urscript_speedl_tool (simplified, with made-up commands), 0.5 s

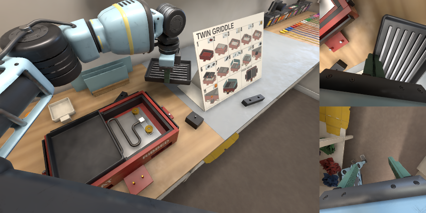R 483 322 1, 0 100 0, 91 0 -42, 80. L 30 332 423, 1 100 2, 16 -2 99, 4. Base. Head 10 50. Camera 435, 0 77 64, 100 0 0

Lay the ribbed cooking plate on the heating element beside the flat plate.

right: speedl(in_tool([0.000, 0.000, 0.000, 0.00, 0.00, 0.00]), a=5)
right: rq_move(69)
left: speedl(in_tool([-0.038, -0.030, -0.019, 0.01, 0.01, -0.70]), a=5)
left: rq_move(255)
set_base([0.000, 0.000, 0.000])
set_head([0.00, 0.00])
